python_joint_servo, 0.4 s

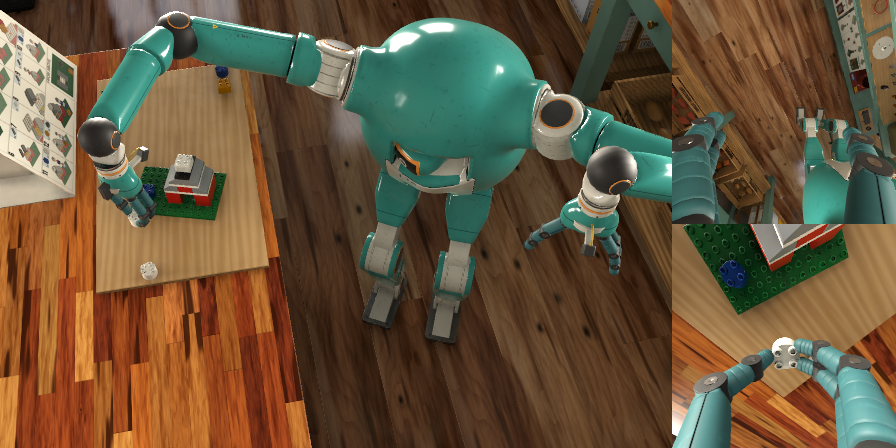R joints -31 107 61 83 107 -91 -75, 435 -555 903, 1 4 -100, 23 97 4, 22, tips 0 -20 144, 12 19 146, -12 20 146. L joints 105 95 -33 121 -58 115 -27, 371 296 1032, 1 0 -100, 0 -100 0, 126, tips 0 75 145, 12 -74 147, -12 -74 147. Torso joints 349. Base. Camera 1152 112 2158, -53 -17 -83, -29 96 -1
right.servo_j([-0.533, 1.875, 1.056, 1.443, 1.876, -1.582, -1.312])
right.gripper.move(0.022)
right.move_thumb(0.000, -0.020, 0.144)
right.move_index(0.012, 0.019, 0.146)
right.move_middle(-0.012, 0.020, 0.146)
left.servo_j([1.830, 1.651, -0.570, 2.108, -1.017, 2.009, -0.473])
left.gripper.move(0.126)
left.move_thumb(0.000, 0.075, 0.145)
left.move_index(0.012, -0.074, 0.147)
left.move_middle(-0.012, -0.074, 0.147)
torso.move(0.349)
base.move(0.000, 0.000, 0.000)

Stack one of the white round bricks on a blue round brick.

right.servo_j([-0.646, 1.673, 1.267, 1.600, 1.785, -1.654, -0.679])
right.gripper.move(0.007)
right.move_thumb(0.000, 0.006, 0.132)
right.move_index(0.012, -0.001, 0.138)
right.move_middle(-0.012, -0.001, 0.138)
left.servo_j([1.835, 1.649, -0.569, 2.106, -1.015, 2.014, -0.470])
torso.move(0.347)
